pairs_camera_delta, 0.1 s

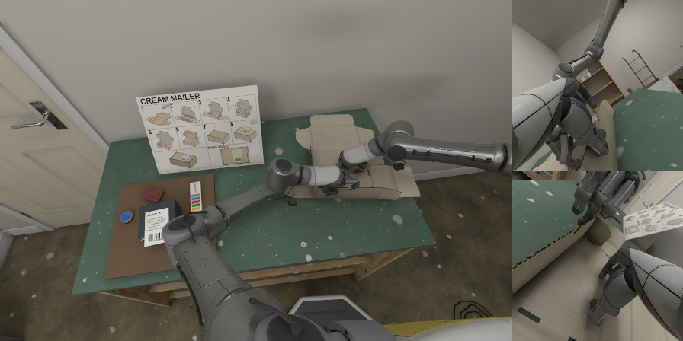R 342 10 938, 5 49 87, -100 3 4, 28, tips 15 20 122, 16 82 123, 6 47 80, -11 44 72. L 295 67 822, 68 41 61, -74 36 57, 30, tips 15 -19 122, 16 -82 123, 7 -47 80, -11 -43 71. Base. Camera 823, -6 -54 -84

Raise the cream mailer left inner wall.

R: position x=+3 y=+11 z=+9 rotation rx=-0.7 ry=+0.3 rz=-0.4 grip=+4 thumb thumb_x=-1 thumb_y=-3 thumb_z=+2 index index_x=+1 index_y=+2 index_z=+3 middle middle_x=+0 middle_y=+0 middle_z=+0 ring ring_x=+0 ring_y=+0 ring_z=+0 | L: position x=+0 y=-3 z=+3 rotation rx=+0.4 ry=+0.2 rz=+0.4 grip=+1 thumb thumb_x=+0 thumb_y=+0 thumb_z=+0 middle middle_x=+0 middle_y=+0 middle_z=+0 ring ring_x=+0 ring_y=+0 ring_z=+0 | base forward=+0 left=+0 turn_left=+0.0
